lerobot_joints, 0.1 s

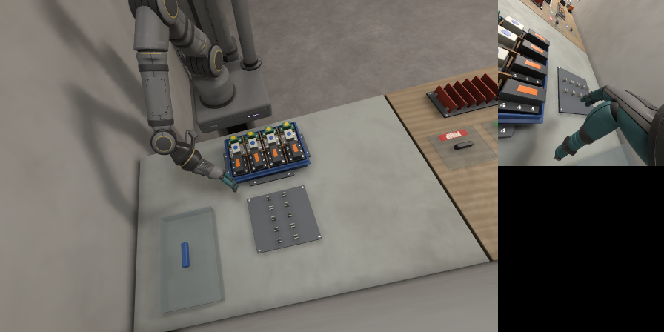R joints 29 17 7 120 57 46 -117, 446 -32 112, 5 5 -100, 62 78 7, 81, tips 12 -10 104, 18 88 105, 3 89 105. Torso joints 536. Base. Camera 781 102 773, -48 -6 -87, 19 97 -17
{"j1.pos": 29.2, "j2.pos": 17.3, "j3.pos": 7.3, "j4.pos": 119.9, "j5.pos": 57.3, "j6.pos": 45.5, "j7.pos": -116.6, "grip.pos": 100, "thumb_x.pos": 12.5, "thumb_y.pos": -9.7, "thumb_z.pos": 103.5, "index_x.pos": 17.7, "index_y.pos": 87.9, "index_z.pos": 104.6, "middle_x.pos": 2.9, "middle_y.pos": 88.8, "middle_z.pos": 105.0, "t1.pos": 535.7, "forward.pos": 0.0, "left.pos": 0.0, "turn_left.pos": 0.0}

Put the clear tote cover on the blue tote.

{"j1.pos": 28.0, "j2.pos": 21.8, "j3.pos": 5.1, "j4.pos": 112.7, "j5.pos": 57.4, "j6.pos": 40.4, "j7.pos": -107.1, "grip.pos": 100, "thumb_x.pos": 12.6, "thumb_y.pos": -9.3, "thumb_z.pos": 103.8, "index_x.pos": 17.6, "index_y.pos": 88.0, "index_z.pos": 104.7, "middle_x.pos": 3.0, "middle_y.pos": 89.0, "middle_z.pos": 104.9, "t1.pos": 535.7, "forward.pos": 0.0, "left.pos": -0.2, "turn_left.pos": 0.0}
